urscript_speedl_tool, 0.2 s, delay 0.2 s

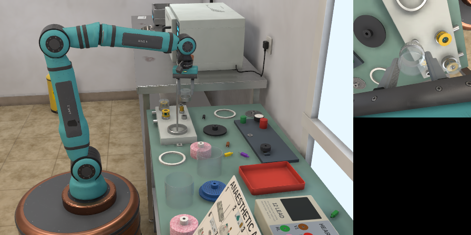R 34 674 1777, 1 100 0, -100 1 10, 49. Base. Camera 849, 0 41 91, 100 1 0

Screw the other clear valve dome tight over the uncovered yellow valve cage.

speedl(in_tool([-0.037, 0.123, 0.107, 0.04, 0.02, -0.25]), a=5)
rq_move(147)
set_base([0.000, 0.000, 0.00])
